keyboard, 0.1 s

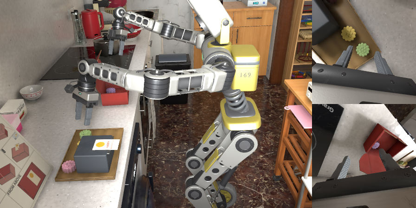R -244 510 1564, -16 92 -36, 73 -13 -67, 76. L -317 593 1011, -22 95 -21, -68 0 73, 57. Base. Camera 684, -2 47 88, 100 5 0

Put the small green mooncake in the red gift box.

L> f21
